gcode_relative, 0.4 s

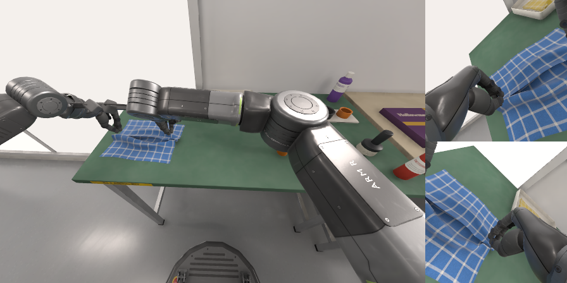R 523 179 901, 1 0 -100, 100 5 1, 0, tips 15 38 123, 23 47 124, 6 46 123, -10 43 55, -22 42 51. L 529 376 901, 1 0 -100, -99 12 -2, 0, tips 17 -37 123, 23 -47 125, 6 -43 124, -10 -43 56, -22 -42 51. Base. Camera 153 6 1270, 66 2 -75, 3 -100 0

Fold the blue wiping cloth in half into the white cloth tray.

T1 G91 G1 X0.0 Y1.6 Z-1.7 A-0.1 B0.0 C1.5 S17.7
T1 M100 (thumb) -0.8 -20.8 3.5
T1 M100 (index) 2.6 22.3 3.9
T1 M100 (middle) 1.2 20.9 4.5
T1 M100 (ring) 0.1 -1.7 4.3
T1 M100 (little) -0.5 -0.8 1.7
T2 G91 G1 X0.1 Y-1.7 Z-2.0 A-0.1 B0.1 C-1.9 S11.9
T2 M100 (thumb) -1.2 19.1 3.5
T2 M100 (index) 3.1 -21.8 3.9
T2 M100 (middle) 1.6 -24.7 3.9
T2 M100 (ring) 0.5 0.4 3.3
T2 M100 (little) 0.3 0.7 2.8
